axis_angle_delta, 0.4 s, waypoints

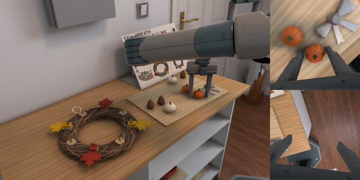R 512 -290 280, -1 0 -100, -34 -94 0, 128. L 438 89 24, 0 0 -100, -59 -81 0, 66. Base. Camera -156 850 576, 73 -48 -49, -57 -82 -5

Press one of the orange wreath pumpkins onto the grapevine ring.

right position: 0.0 0.0 0.0
left position: 0.0 0.0 0.4; rotation: -0.57 -0.80 0.20 0.2; gripper: 3.4
base: 0.0 0.0 0.0
